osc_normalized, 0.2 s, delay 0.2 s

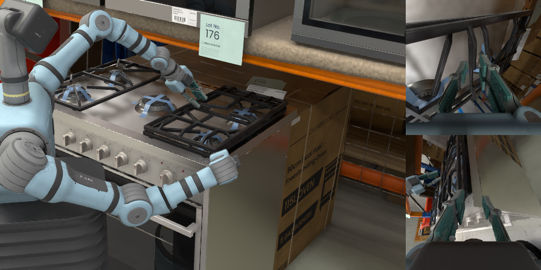R 569 72 935, 24 88 -41, 32 -47 -82, 35. L 569 483 968, 62 22 -75, 55 56 62, 24. Camera 193 -1318 1719, 20 88 -44, 98 -20 4

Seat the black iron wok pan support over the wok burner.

[-0.011, 0.065, 0.013, 0.060, -0.020, 0.005, 0.42, 0.000, 0.001, 0.002, -0.002, 0.005, -0.001, 0.61]
